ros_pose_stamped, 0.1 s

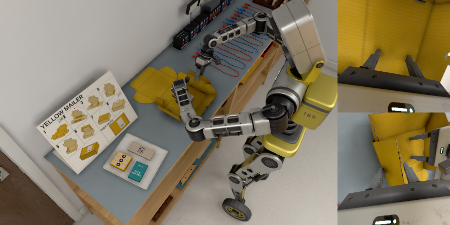R 490 -46 105, 3 42 -91, 5 91 42, 52. L 492 93 17, -2 -29 -96, -100 7 0, 70. Base. Camera 70 925 1184, 32 -50 -80, -85 -53 0
right_pose: {position: {x: 0.4904, y: -0.0461, z: 0.1055}, orientation: {x: 0.029, y: 0.976, z: 0.215, w: 0.007}}
right_gripper: {position: 0.0520}
left_pose: {position: {x: 0.4917, y: 0.0933, z: 0.0169}, orientation: {x: 0.674, y: -0.724, z: 0.102, w: 0.108}}
left_gripper: {position: 0.0698}
base: {forward: 0.0000, left: 0.0000, turn_left: 0.000}

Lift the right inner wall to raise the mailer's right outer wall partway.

right_pose: {position: {x: 0.4937, y: -0.0235, z: 0.1040}, orientation: {x: 0.029, y: 0.975, z: 0.220, w: 0.009}}
right_gripper: {position: 0.0489}
left_pose: {position: {x: 0.4888, y: 0.0929, z: -0.0029}, orientation: {x: 0.670, y: -0.728, z: 0.101, w: 0.107}}
left_gripper: {position: 0.0699}
base: {forward: 0.0001, left: 0.0000, turn_left: 0.000}
